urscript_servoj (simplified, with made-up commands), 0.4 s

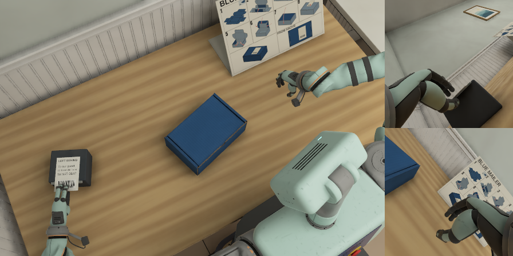R joints 110 91 -109 135 69 -64 101, 459 -261 127, 0 0 -100, 100 0 0, 32, tips 13 17 104, 18 62 105, 3 62 105. L joints 17 61 -2 57 -27 64 53, 554 518 81, 75 -42 -50, -44 24 -86, 16, tips 13 -24 104, 17 -53 105, 3 -52 106. Torso joints 197. Base. Camera 46 342 1323, 35 -20 -91, -53 -85 -2
right: servoj([1.9224, 1.5892, -1.9064, 2.3631, 1.2129, -1.1180, 1.7573])
right: rq_move(153)
right: set_thumb([0.013, 0.017, 0.104])
right: set_index([0.018, 0.062, 0.105])
right: set_middle([0.003, 0.062, 0.105])
left: servoj([0.2994, 1.0589, -0.0419, 1.0002, -0.4753, 1.1196, 0.9179])
left: rq_move(206)
left: set_thumb([0.013, -0.024, 0.104])
left: set_index([0.017, -0.053, 0.105])
left: set_middle([0.003, -0.052, 0.106])
set_torso([0.197])
set_base([0.000, 0.000, 0.0000])

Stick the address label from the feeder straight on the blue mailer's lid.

right: rq_move(152)
right: set_thumb([0.013, 0.017, 0.105])
right: set_index([0.018, 0.061, 0.105])
left: rq_move(249)
left: set_thumb([0.013, -0.030, 0.105])
left: set_index([0.017, -0.044, 0.106])
left: set_middle([0.003, -0.043, 0.106])
set_base([0.000, 0.000, -0.0001])
